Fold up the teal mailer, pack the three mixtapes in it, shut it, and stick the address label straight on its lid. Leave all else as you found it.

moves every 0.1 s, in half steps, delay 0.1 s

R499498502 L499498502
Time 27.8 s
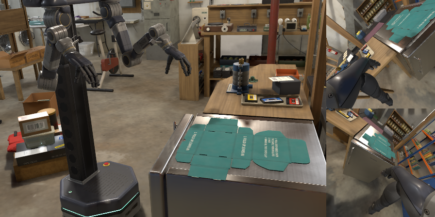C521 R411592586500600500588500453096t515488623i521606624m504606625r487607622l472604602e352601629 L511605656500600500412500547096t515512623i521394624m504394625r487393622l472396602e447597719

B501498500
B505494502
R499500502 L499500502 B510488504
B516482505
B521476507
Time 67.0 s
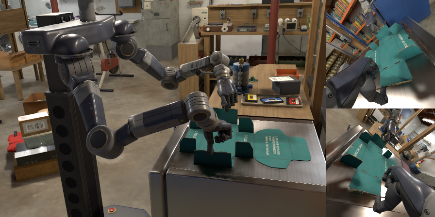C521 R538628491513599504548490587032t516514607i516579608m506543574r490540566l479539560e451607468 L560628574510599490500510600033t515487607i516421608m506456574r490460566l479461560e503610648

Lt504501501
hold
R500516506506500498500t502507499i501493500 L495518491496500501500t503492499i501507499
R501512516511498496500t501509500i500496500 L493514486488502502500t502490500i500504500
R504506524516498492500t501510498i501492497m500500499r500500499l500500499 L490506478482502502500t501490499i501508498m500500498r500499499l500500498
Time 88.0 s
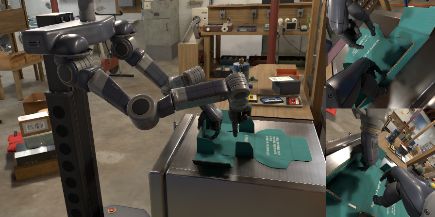C521 R560623517508600505525493597029t515517624i515577625m506544575r490540566l479539560e480590482 L537639542481598510415478549025t515482624i516428624m506457574r490460566l479461559e505615618

R507496434518498479500t500508500i500495500 Li498471499
R508512442516498480500t501503500i500497500
R505516460510498486500t501503500 Lt499499500
R504510482504500494500t501505499i501492499m500500499l500500499 Lt499499501i499470500
Rt500502500i500499500m500500499l500501500
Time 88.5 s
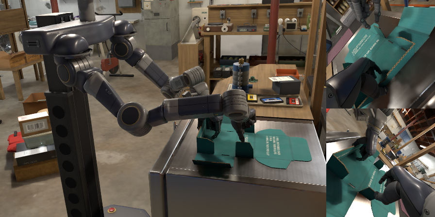C521 R562622502526595519520475595014t515526624i515567625m506544575r490540566l479539560e475593477 L537639542481598510415478549025t515482624i515428624m506457574r490460566l479461559e505615618

Rt500506499i501493499l500500499 Li499470499
Rt499499500i499503500m500500501l500500501
L499534504i499469498
Rt500497501
R506502500 Li499469498
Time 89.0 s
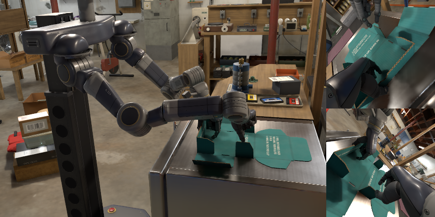C521 R563622501526594520520474595009t515529624i515564625m506544574r490540566l479539560e474593477 L537639542481598510415478549026t515483625i515427625m506457574r490460566l479461559e505615618

R506504500 Li499468498
hold
R504502499 Lt499498499
hold
Li499468498
R502510499t500507500i500496501
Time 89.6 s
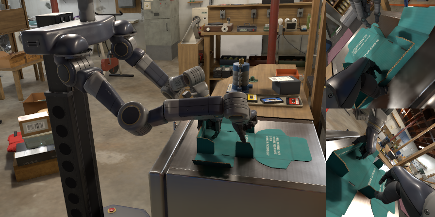C521 R563622501526594520520475595012t515528625i515565625m506544575r490540566l479539560e475593477 L537639542481598511416478549025t515482624i515427624m506457574r490460566l479461559e505615618

R502526499
R502536499i501495500e496506501 Li499467498
R502538499t500506500i501493500 Lt499500500
R501530497t500505500i501493500
R502516499t500505500
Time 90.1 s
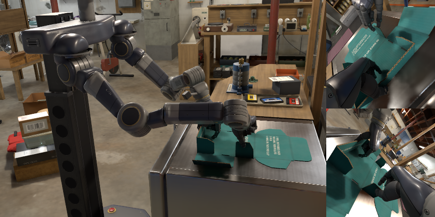C521 R563628501526594520520475595002t515535625i516560626m506544575r490540566l479539560e474594478 L537639542481598511416478549025t515482624i515427624m506457574r490460566l479461559e505614618

Rt500506499i501493499
Rt500504499m500500499
Rt501515494i503483493m500500497r500501498l500500498 Lt500500501
Rt503527487i505472485r500500497l501500497 Li500467498
Rt505534482i507467480m500500497
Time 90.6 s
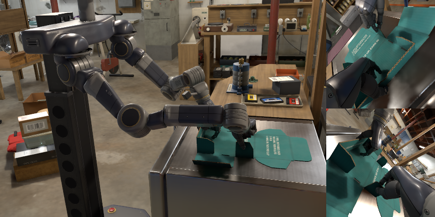C521 R563630501526594520520475595000t515540625i517553626m506544574r490540565l479539560e474595478 L537639542481598511416478549026t515483624i515427624m506457574r490460566l479461559e505614618

Rt504533482m500500497r500500497l501501497 Li500466498
R498500501m500500497r500500497 L499532503t499498500
R493496504499498498500m500500497l500500498
R487494506498498494500m500500497r500500497l500500498 Lt499497499i499466497
R481492507497500492500
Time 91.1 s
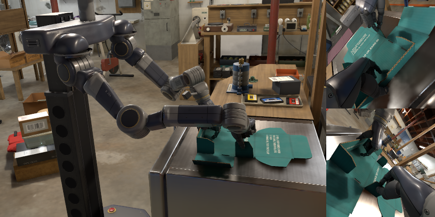C521 R562630501527594519520475595000t515541624i517552625m506544569r491540561l479540555e473596478 L537639542481597511416478549027t515484625i516427625m506457574r490460566l479461559e505614618

R475492508499500492500t505532483m500500497r500501497l500501498
R470494510499500490500 Lt500498500
R468496511497500486500t506532483m500500497l500501498
R466500512497498486500r499501499l500501498
R464506512497498484500 Li499465497
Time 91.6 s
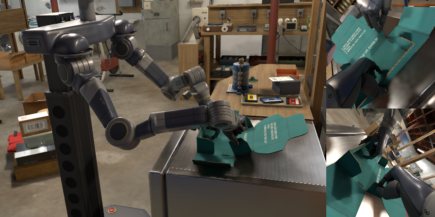C521 R556629503537591516518476595000t514541624i516552625m506544565r491541558l479541553e463605475 L537639542480597511416478549025t515482624i516427624m506457574r490460566l479461559e505614618

R466514512497498484500t507532483m500501498r499501499l500501499
R468520511495498485500e453538504
R470526510495498485500 Lt500499500
R474532509497498486500t508531483r500502499
R480534509498498488500 Li499467498
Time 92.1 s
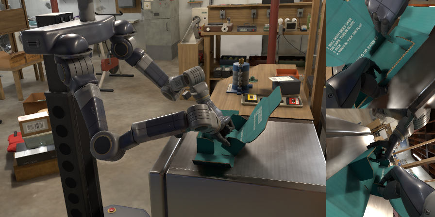C521 R549631505552584512514478596000t512542623i516553625m506545562r490542556l478542551e450616476 L537639542480597511416478549026t515482624i515426624m506457574r490460566l479461559e505615618

R486534509497498491500 Lt499500500
R489532506496498495500 Li499468498
R493530505499498496500t509530484 Li499469498
R498526505499498498500
R501520504498498501500 Li499470499
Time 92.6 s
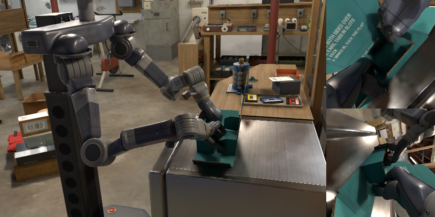C521 R544636506562578510511478597000t512543623i516554626m506545562r490543556l478542551e442623481 L537639542481597511416478549027t515483624i515425624m506457574r490460566l479461559e505615618

hold
Rt510529484 Li499471499
hold
Li500471498
R503516503498498494500
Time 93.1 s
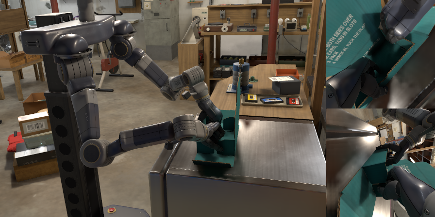C521 R544636507563577510511479597000t513543623i516554626m506545562r490543556l478542551e441624482 L537638542481598511415478549027t515483624i515426625m506457574r490460566l479461559e505615618

R501518502495498480500
R501520502492500471500
R503520501489500468500 Li500471499
R503520501492498475500 L501512504
L501476504
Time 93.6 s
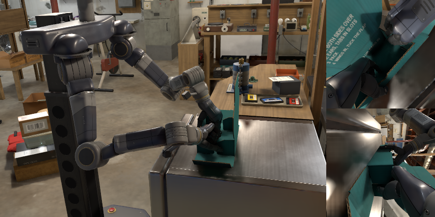C521 R544637507578563505507483598000t514543623i516554626m506545562r490543556l478542551e434629489 L537639542481598511415478549027t515483624i515426624m506457574r490460566l479461559e505615618

R503522501497498499500t505530484i507466480 L503442503i499477498
L498418507503502501500t501491499i500515501m500500499r500500499l500500499
L497418516501506497500t502479496i502537500m500500497r500500497l500500498
L498426520500510494500t503469491i503547495l501500497e525466506
L502436523499514490500i503534493m500500497r500500497
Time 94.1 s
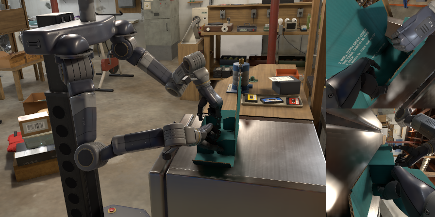C521 R544636507579561505507483598000t514543623i517554626m506545562r490543556l478542551e433630490 L537623544480597513417476550024t515475624i515416626m506457573r490460565l479461559e511608615

L505448526497520486500t499518503i499492501m500500503r500500502l500500502
L505462528497524484500m500500502r500500502l500500502
L506472530496528482500i498482504
L507480533493530481500m500500501r500500501l500500501
L510486535494530483500
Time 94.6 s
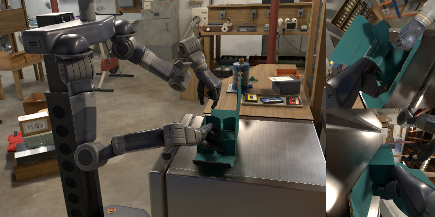C521 R544636507579561505507483598000t514543623i517554626m506545562r490543556l478542551e433630490 L538609551496599513426489566023t515479624i516425625m506457573r490460565l479461559e513604622

L513492538493530486500
L516496541493532486500
L517500543491532486500
L517502543491532486500
L518504545491532486500
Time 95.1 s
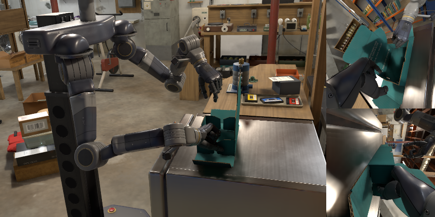C521 R544636507579561505507483598000t514543623i517554626m506545562r490543556l478542551e433630490 L543607562514599504448504586027t515482624i515424625m506457574r490460566l479461559e507610636

L518504545492532488500
L519506544492534488500e467516539
L519508544492534488500
L519512544491532486500
L519516544489532487500
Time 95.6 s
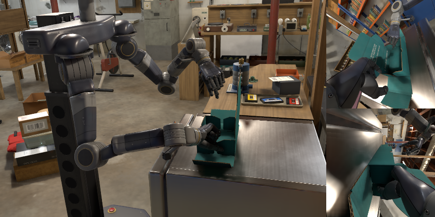C521 R544636507579561505507483598000t514543623i517554626m506545562r490543556l478542551e433630490 L548608573525596489479517596027t515482624i515424625m506457574r490460566l479461559e497616647

L519522544487532487500
L519528544485530488500
L522530545483530489500
L522532545483530489500
L521534543483530489500
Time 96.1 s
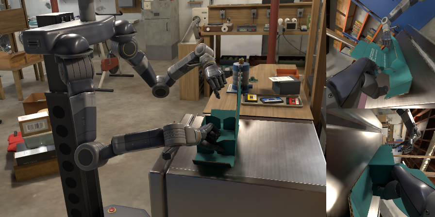C521 R544636507579561505507483598000t514543623i517554626m506545562r490543556l478542551e433630490 L554614585530590468510531595027t515482624i515424625m506457574r490460566l479461559e489621650

L521536542484530491500
L519534538486528490500
L516536528486524490500
L511538513489520491500
L504540494494514494500
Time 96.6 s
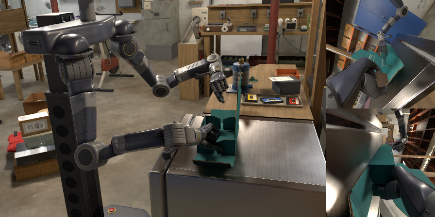C521 R544636507579561505507483598000t514543623i517554626m506545562r490543556l478542551e433630490 L559623595527580446537543582027t515482624i515424625m506457574r490460566l479461559e489620651

L500530487497508497500
L499516490
hold
hold
hold
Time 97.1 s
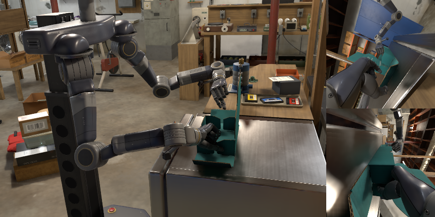C521 R544636507579561505507483598000t514543623i517554626m506545562r490543556l478542551e433630490 L559629594525577441544545578027t515482624i515424625m506457574r490460566l479461559e490620649

hold
hold
L502500499
hold
L501500497
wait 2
L497510486t500496500i500504500e496500501
Rt506529485i507467481 L495518474t500495500i500505500
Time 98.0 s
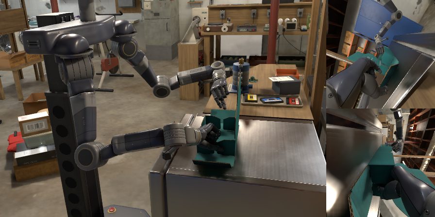C521 R544636507579561505507483598000t514543623i517554626m506545562r490543556l478542551e433630490 L560629594525577442544544578027t515482624i515424625m506457574r490460566l479461559e490620649

Rt505528486i506468482 L495522472t500495500
L495522472t500496500i500505500
L498512482t500497500i500505500
Lt500497500i500505500
Rt505527486i506469483 L500500500t500497500i500505500
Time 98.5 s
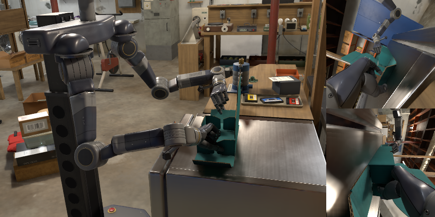C521 R544636507579561505506483598000t514543623i517554626m506545562r490543556l478542551e433630490 L559634587525577442544544578018t515476624i516431625m506457574r490460566l479461559e489622647

Lt500496500i500505500
Lt500496500i500505500
Lt500496500i500505500
Lt499496500i500505500
Lt499496500i500505500
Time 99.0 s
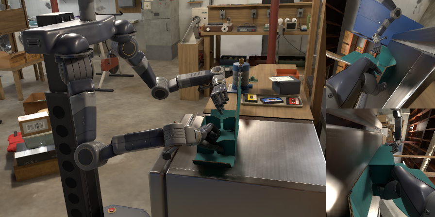C521 R544636507579561505507483598000t514543623i516554626m506545562r490543556l478542551e433630490 L559634587525577442544544578009t515471624i516438626m506457574r490460566l479461559e489622647

Lt500496500i501506500
Lt500496500i501506500
Lt500496500i501506500
Lt500496500i500505499
Lt500496500i500502499
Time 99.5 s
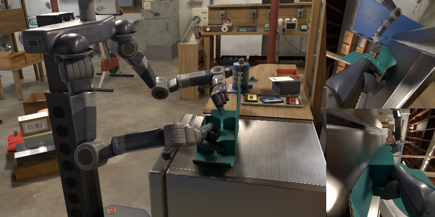C521 R544636507579561505506483598000t514543623i516554626m506545562r490543556l478542551e433630490 L559634587525577442544544578000t515466624i516446626m506457574r490460566l479461559e489622647

L499496496502500499500t500494498i501508497
L498478488513496500500t502483493i504519492m500500497r500500497l500499498
L495458479522490501500t503473487i506529485l501500497
L494458477523488500500t503471486i506530484m500500497r500500497l501499497
L493468479523490500500m500500497r500500497l501499497
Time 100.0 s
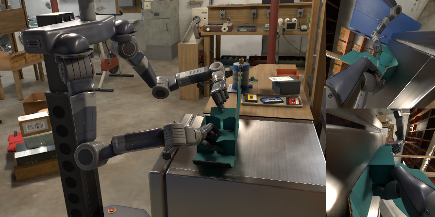C521 R544636507579561505506483598000t514543623i516554626m506545562r490543556l478542551e433630490 L558630585527582449541538583000t516463624i517449625m506457572r490460564l479461558e490621647

L495474479523490500500m500500497r500500497
L494474477523490500500t503473487m500500497r500500497l500500498
L492466465526490502500m500500497r500500497l500500498
L489460451527490505500
L486464441525492506500m500500497r500499497l500499498e555456487
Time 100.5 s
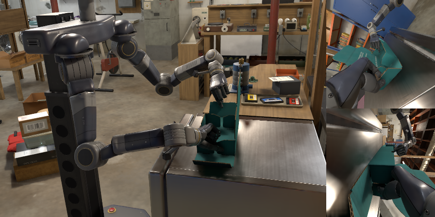C521 R544636507579561506506483598000t514543623i516554626m506545562r490543556l478542551e433630490 L557622579530591473532517593000t515462623i517450625m507457568r490460560l479460554e496616648

L485470439521494505500
L485476438518494502500
L482484434516496499500m500499498r499499499l500499499
L481494433515496495500
L482502436513496495500
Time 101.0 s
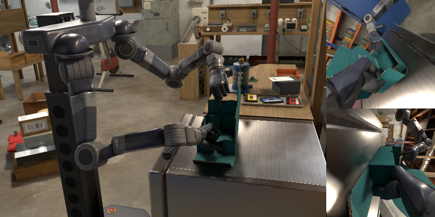C521 R544636507579561505506483598000t514543623i516554626m506545562r490543556l478542551e433630490 L553614564528596494525498597000t514461623i517450625m507456564r490459557l478459552e509605641

L490506459508498499500t506474488m500499499r500499499l500500499
L497508484503500501500
hold
hold
hold
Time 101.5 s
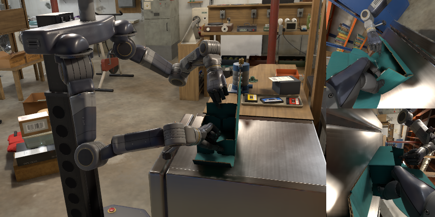C521 R544636507579561505507483598000t513543623i516554626m506545562r490543556l478542551e433630490 L550613555531595502523490597000t513461623i517450625m506455563r490458556l478458551e513602635

L508510529491504503500t506480492i504522489r500499500
L516508558483506506500t502493498i501508497r500499500
L518492572479506505500t500501500i500499500r500501500
L519474574475506502500t500502500i500498500r500501500e472516548
L516470571474506498500t499504500i500498500
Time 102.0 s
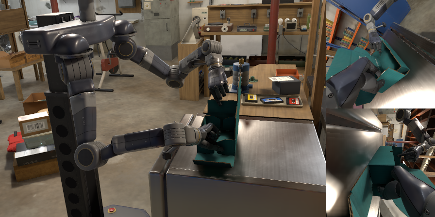C521 R544636507579561505507483598000t513543623i516554626m506545562r490543556l478542551e433630490 L553613564529595492526500597000t513462623i517448626m506455563r490457556l478458551e509606641

L512478566473504495500t500504500i500497500
L508492561473500490500t501513501i499485500m500502503r500500503l501501504
L507502557473500490500t501520501i498477500m500501503r500501504l500501503
L509514550470504493500t502518501i499478500m500501508r500501507l501502506
L511526543470506493500i499486500m500500505l500501503
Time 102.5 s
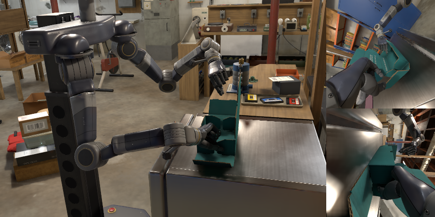C521 R544636507579561505507483598000t514543623i516554626m506545562r490543556l478542551e433630490 L556608581535588467529523593014t514474624i516435626m507456565r490458559l478459553e497615650

L510536535472510497500t501504500m500500506r500501504l500500503
L509540526472514499500m500500505r500501503l500500502
L510544518473518501500r500500502
L510548509474520505500r500500502
L509550501474522505500l501500501
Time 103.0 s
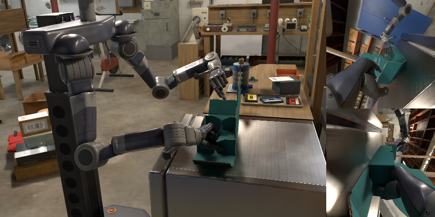C521 R544636507579561505507483598000t514543623i516554626m506545562r490543556l478542551e433630490 L559617589532574440540547579031t515485624i515421626m507456574r490460565l478460558e489622648

L508548497476522504500
L503530497486512503500l500500501
L501510497496504501500
hold
hold
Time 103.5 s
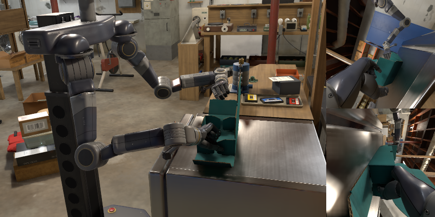C521 R544636507579561505507483598000t514543623i516554626m506545562r490543556l478542551e433630490 L560626589520563424548561563031t515485624i515421626m507456574r490460566l478460559e492621646

L492502475501502502500e499500498
L486502452498506505500e499502490
L483500445498508505500
L484500446498506505500
L484498446498504507500
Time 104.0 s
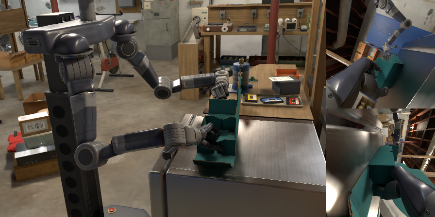C521 R544636507579561505507483598000t514543623i516554626m506545562r490543556l478542551e433630490 L557626581515562423549563561031t515485624i515421626m507456574r490460566l478460559e492621644

L482496449499504509500
L483496451501502508500
L484496453503502508500
L486496454503500508500
L487498456504500507500
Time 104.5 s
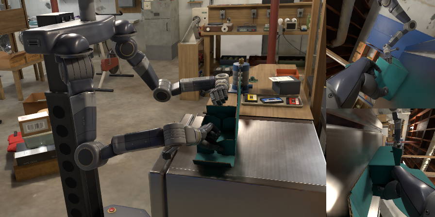C521 R544636507579561505507483598000t513543623i516554626m506545562r490543556l478542551e433630490 L552625568508563423546567559031t515485624i515422626m507456574r490460566l478460559e492623639

L486502460506498506500
L488504464508496504500e497502499
L493508473518492498500
L498508482530490494500
L499508485533488493500i501500499
